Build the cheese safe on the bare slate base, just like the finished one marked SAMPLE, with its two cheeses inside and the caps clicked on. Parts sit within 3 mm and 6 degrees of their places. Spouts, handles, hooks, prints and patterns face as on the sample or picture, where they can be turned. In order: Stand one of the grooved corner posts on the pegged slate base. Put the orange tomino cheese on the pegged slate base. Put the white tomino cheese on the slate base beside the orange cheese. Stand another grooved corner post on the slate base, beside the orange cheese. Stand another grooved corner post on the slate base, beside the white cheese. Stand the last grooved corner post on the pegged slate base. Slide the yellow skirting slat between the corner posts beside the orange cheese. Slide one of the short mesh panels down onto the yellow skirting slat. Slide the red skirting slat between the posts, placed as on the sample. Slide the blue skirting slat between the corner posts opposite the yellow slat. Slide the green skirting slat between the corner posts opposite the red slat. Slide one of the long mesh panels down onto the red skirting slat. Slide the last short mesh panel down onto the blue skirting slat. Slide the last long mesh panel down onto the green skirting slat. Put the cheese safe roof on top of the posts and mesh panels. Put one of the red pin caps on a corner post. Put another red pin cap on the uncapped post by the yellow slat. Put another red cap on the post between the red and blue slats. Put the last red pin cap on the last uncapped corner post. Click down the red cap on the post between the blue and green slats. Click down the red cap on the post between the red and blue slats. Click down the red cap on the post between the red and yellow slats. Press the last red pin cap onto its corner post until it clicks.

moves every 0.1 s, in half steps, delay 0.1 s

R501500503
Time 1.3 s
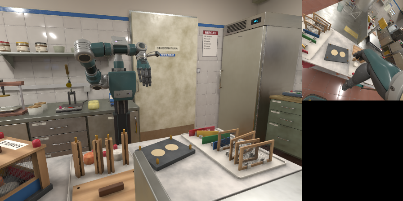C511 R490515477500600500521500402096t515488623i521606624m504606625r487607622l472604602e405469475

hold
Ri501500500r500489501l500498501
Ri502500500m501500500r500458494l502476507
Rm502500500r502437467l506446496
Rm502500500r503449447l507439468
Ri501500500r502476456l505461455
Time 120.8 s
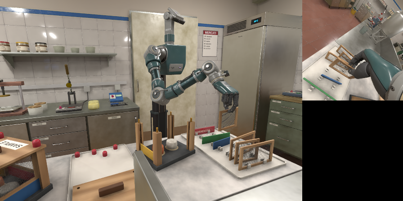C511 R587542433502600497549497413002t515538625i524556626m507555625r490541562l479540556e509536489

R467432496507462504500
R459438494507462504500
R454444495506462506500
R448450494506464506500
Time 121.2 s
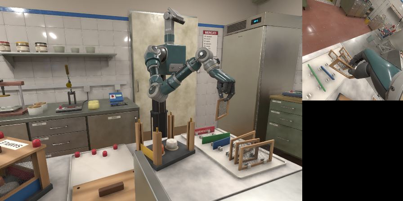C511 R579529431498600502572502430002t515538625i524556626m507555625r490541562l479540556e505529481

R441456493506464506500
R437464492505464508500t500505499m499496499r500500499l500500499
R434472493505462508500
R432478492503462507500e442464476
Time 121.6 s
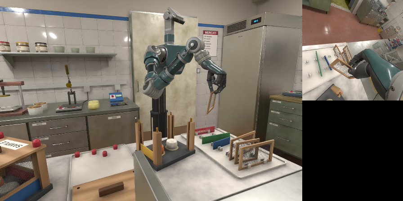C511 R566520429492600504588508453003t515538625i524555626m506555625r490541561l479540555e497523474

R431484491503464507500e424452475
R429488490503464507500e425452481
R428490491502464508500e433454487
R430496493502462508500e437458492
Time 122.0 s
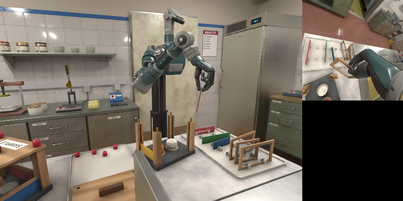C511 R550517426487599502597514479003t515537625i524555626m506554625r490541561l479540555e483514470

R430498493500462507500e440456494
R428498491500464507500e444458499
R427498493500464507500e448458501
R429500494500464507500e451460503
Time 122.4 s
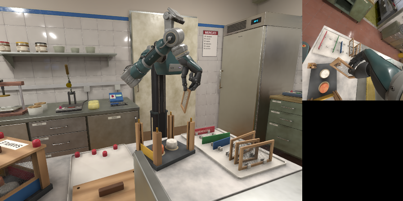C511 R534517424481598498598519506003t515537625i524555626m506554625r490541561l479540555e470505469

R429502494498462508500e453458504
R428504491498462508500e456460506
R427506493498464508500e465470507
R429508494498464508500e466470510
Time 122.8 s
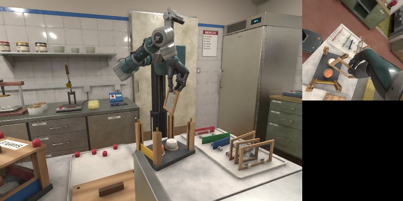C511 R518518421477597490591525533003t515537625i524555626m506554625r490541561l479540555e459496470

R430512495498464508500e464468513
R427520493497468505500e467480515
R430528493498474503500
R451540496498484503500
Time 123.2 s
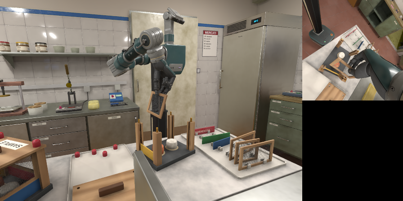C511 R502522418476596482579530554003t515537625i524555626m506554625r490541561l479540555e452490473

R477544500
R492540502
R498528503
R501514505
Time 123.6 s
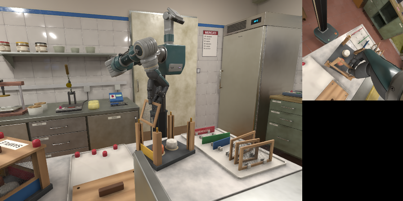C511 R497531417476595481576531557003t515537625i524555626m506554625r490541561l479540555e448491476

hold
Rt499506498
R501498503
hold
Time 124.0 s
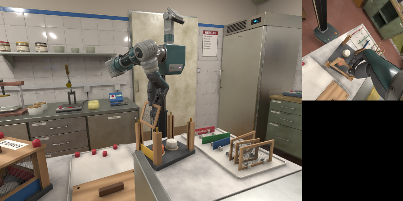C511 R497532418476595481576531557002t515537625i524555626m506554625r490541561l479540555e448491476

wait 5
R501496505
hold
hold
hold
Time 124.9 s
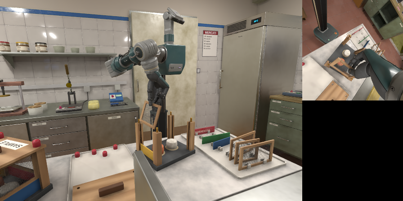C511 R497532418476595481576531557002t514537625i524555626m506554625r490541561l479540555e448491476

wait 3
R501502505496496502500
R505504508493494503500
R505504508492494502500
R503504507493496503500
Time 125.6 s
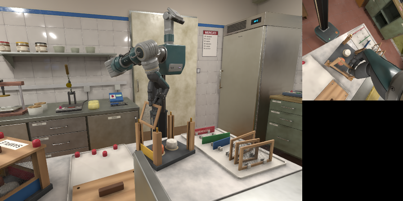C511 R498532418475594478574533558002t514537625i524555626m506554625r490541561l479540555e447491476

hold
hold
hold
R501500503
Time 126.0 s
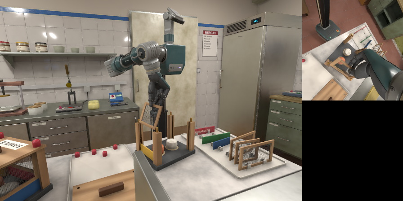C511 R498533418474593475573536558002t514537625i524555626m506554625r490541561l479540555e447491477

R500504504
R501506505
R503504507499500502500
R506504506
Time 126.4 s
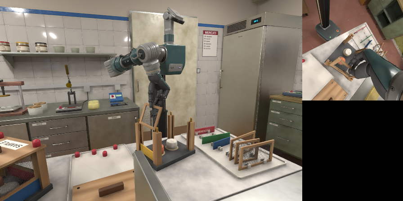C511 R498534418474593475573536558002t514537625i524555626m506554625r490541561l479540555e446491477

R504504505501500498500
R492500498508500486500
R478496489517500475500
R470496484520500470500
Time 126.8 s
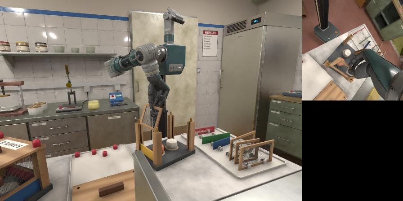C511 R498535418478595477574532559002t514537625i524555626m506554626r490541561l479540555e447492477

R473498483518500471500
R485498491511500481500
hold
hold
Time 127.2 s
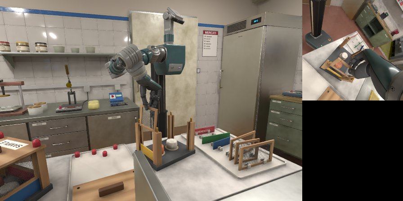C511 R493535415497599490578509562002t514537625i524555626m506554626r490541561l479540555e448493476

hold
R495502501502500497500t500508498m500496498
R492504498505500491500t500512496i499495499m500494497r500501498l500501499
R490506497507500488500t501513495i499495498r500500497l500501498
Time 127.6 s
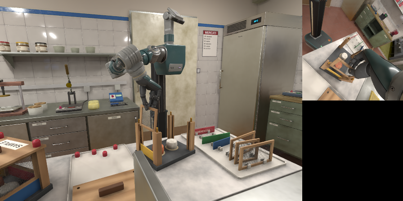C511 R493535415499600491578507562002t514538625i524555626m506554625r490541561l479540555e448493476

R490508497508500486500i499494498m500493497r500501497
R494514499505500491500r500501497l500501498
R497522501502500497500m499493496l500501498
R500536504
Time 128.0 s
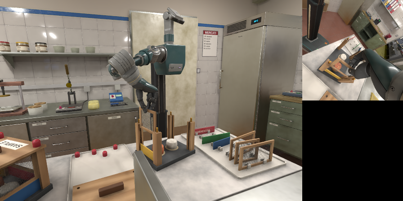C511 R491537414506600496578498562001t515538624i524555626m507554625r490542558l478541553e451495475

R500546504
R500552504
R501552503
R501548505
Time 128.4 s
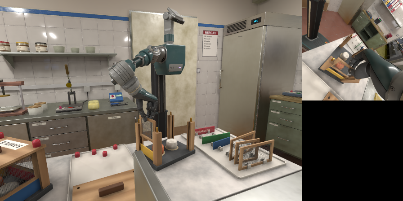C511 R491548413507600497578497562001t515538624i524555626m506553625r490542557l478542551e452498475

R500542504
R500530504
R501518503
R501508503
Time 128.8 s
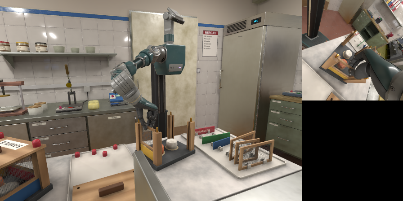C511 R491557413507600497578497562001t515538624i524555626m506553625r490542557l478542551e454501476

hold
R501498505
hold
hold
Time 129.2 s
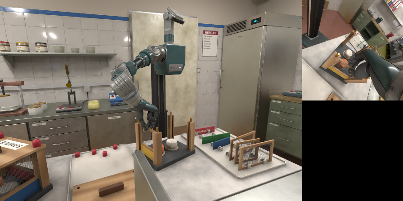C511 R491557413506600496578497562001t515538624i524554626m506553625r490542557l478542551e455502476

R500498504t500510497i499496499m500495498r500501499
R500500504t500503499i500499499m500498499r500500499
Rt500499500i500501500m500501500r500499500
Rt500499500m500501500r500500501
Rt500498500i500502500m500502500
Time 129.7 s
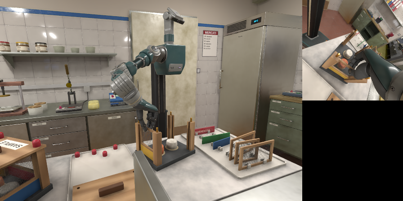C511 R491558413506600496578497562004t515536625i524556626m506555625r490542556l478542551e454502476

Rt500498500i500503500m500503500
Rt500495500i500506500m500505500r500499501l500499501
Rt500497500m500505500r500498504l500500503
Ri500503500r500499504l500499504
R502496504i500501500m500502500r500499503l501497504
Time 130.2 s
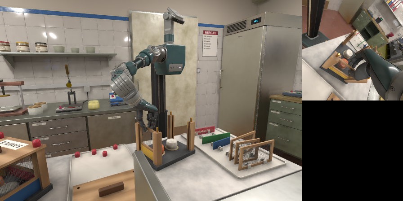C511 R491558413506600496578497562013t514532625i524561626m506559625r491541558l478541552e454502476

R502482504t501499500i500501500m500502500r500500502l501498504
R503466507r500500502
R512460514500498500500r500500502l500500502e488484500
R527466525500494500500r500500502l500500502
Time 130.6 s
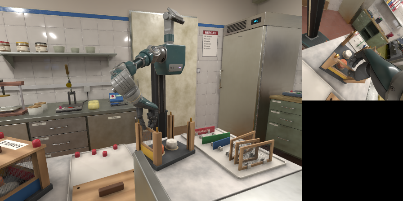C511 R491554413506600496578497562016t515531625i524562626m506562625r491541562l479539557e453501476

R548476541500486500500r499500502
R567488555501478498500r499500502
R578500564503470499500r500500502
R581508568503466499500
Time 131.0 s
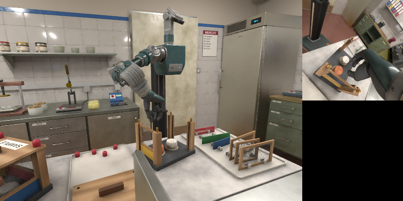C511 R501549421507600497572497570016t515531625i524562626m506562625r490541565l478539559e451500477

R581514568503464499500
R579516566503464502500
R579518566503464502500e542524488
R579518566502464501500e545524487
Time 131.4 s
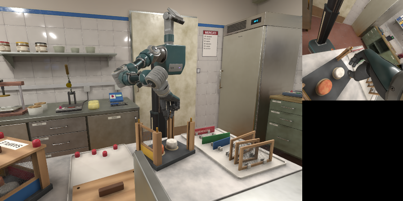C511 R518552435506600501551496586016t515531625i524562626m506562625r490541566l478539559e457506476

R580520565503464499500e550526486
R579522566503462499500e554516481
R579522566502462501500e558510481
R577524565502464501500e562506479
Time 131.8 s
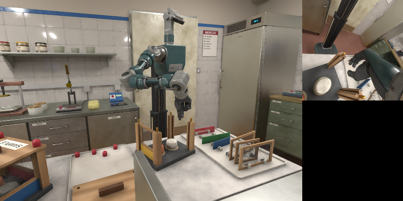C511 R533556448505600504529495596016t515531625i524562626m506562625r490541566l478539559e467510473

R577526565502464501500e570510481
R578526564502464501500e574506482
R578528564502464501500e580508488
R577532563501464503500e587508492
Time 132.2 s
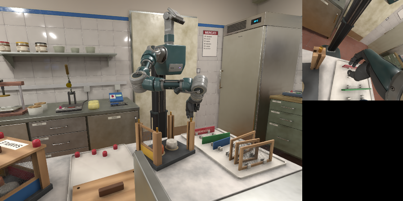C511 R552562463502600506498494600016t515531625i524562626m506562625r490541566l478539559e482512469

R574536563501466503500e591506497
R571540560502468501500e590512505
R559544550500476500500e573518514
R543544538500486500500
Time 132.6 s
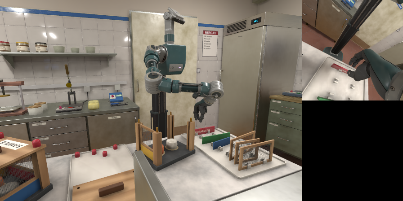C511 R567570476499600507473493596016t515531625i524562626m506562625r490541566l478539559e501514469

R522536522
R505526510
R500514504
R501504503
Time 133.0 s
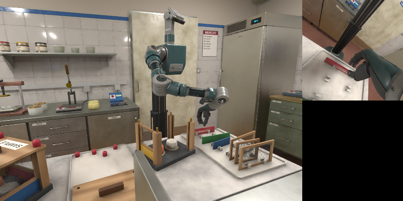C511 R573578481498600507467492594016t515531625i524562626m506562625r490541566l478539559e509518471

hold
hold
R501510503498500499500
R498522503
R498528503
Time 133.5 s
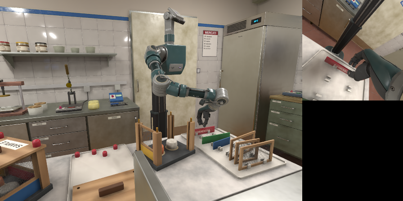C511 R573580481499600507467493594016t515531625i524562626m506562625r490541566l478539559e509518472

R501528503
R501522503
R501516503
R501508503498500499500
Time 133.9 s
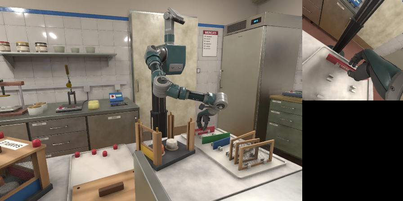C511 R573586481499600507467493594016t515531625i524562626m506562625r490541566l478539559e510520473

hold
hold
Rt500504500i500496500m500498500
Rt500506500i500494500m500495500
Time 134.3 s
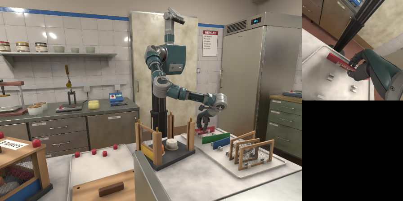C511 R573587481499600506467494594016t515531625i524562626m506562625r490541566l478539559e510520474

Ri500494500
Rt500505500i500494500m500495500
Rt500505500i500494500m500495500
Rt500503500m500495500
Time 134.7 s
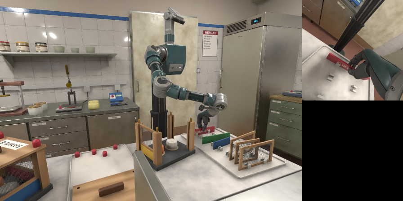C511 R573587481499600506467494594004t515537625i524556626m506557625r490541566l478539559e510520474

Ri499497499m500499500
Rt500507498i499495498m500498499r500500499
Rt501512496i498494498m499497498r500500497l500500498
Rt501513495i498493497m499496497l501500497
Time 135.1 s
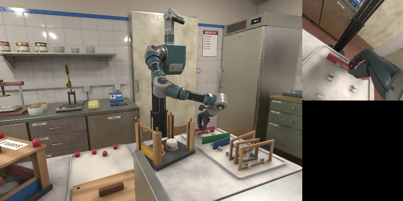C511 R573587481499600506467494594002t515538625i524554626m507555626r490541565l478539559e510520474

R500496504r500500497
R500484504r500500497l501501497
R501472503
R501460503r500500497l500500498
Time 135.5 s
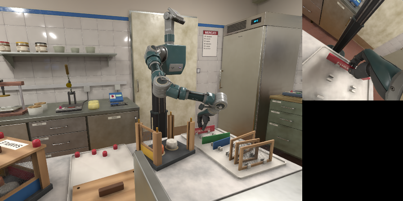C511 R573585481499600506467494594001t515539624i524554626m506555625r490541561l479540555e509520473

R501454503r500500497l500500498
R501460503
R501474503r499501497l500501498
R501486503
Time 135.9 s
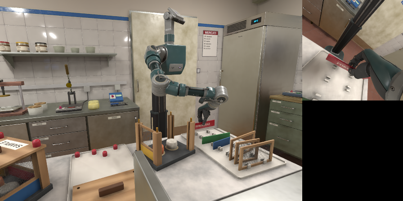C511 R573576481499600506467494594001t515539624i524554626m506555625r491541558l479540553e508518471

hold
Rr500501499l500501499
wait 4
R501502503
hold
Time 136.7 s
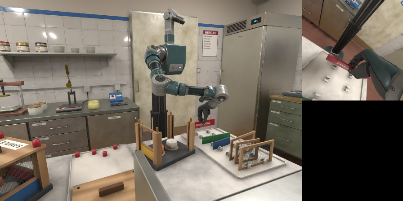C511 R573575481499600506467494594001t515539624i524554626m506555625r490542556l478542551e508517471

hold
hold
R498482503
R498462503500504500500
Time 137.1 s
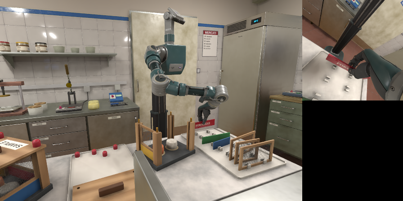C511 R573576481499600506467494594001t515539624i524554626m506555625r490542556l478542551e508517471

R497448501498514499500e482480484
R497444501497524501500
R496446500497532501500
R494450499498536499500
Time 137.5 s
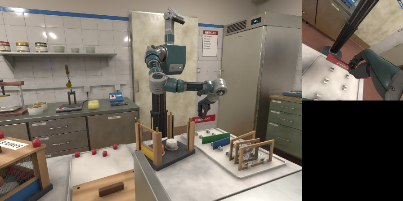C511 R573566481500600505476495597001t515539624i524554626m506555625r490542556l478542551e504514468

R491454499498538499500
R489456498497538501500
R488458497497538501500
R487458494497536501500
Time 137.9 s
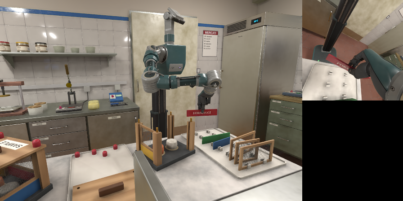C511 R571556480501600503503497600001t515539624i524554626m506555625r490542556l478542551e494512467

R485460493497536501500
R483462494497538501500
R479464492497538501500
R476464490496538500500
